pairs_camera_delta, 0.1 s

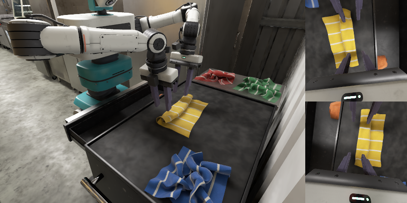R 41 14 666, 14 75 64, 80 29 -52, 43. L 126 -47 766, -10 93 36, -81 -29 51, 44. Base. Camera 1382, 0 -85 -53

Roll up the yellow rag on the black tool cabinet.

R: position x=+2 y=+3 z=+1 rotation rx=+0.0 ry=-0.4 rz=-0.3 | L: position x=+1 y=+3 z=+1 rotation rx=+0.1 ry=+0.0 rz=+0.1
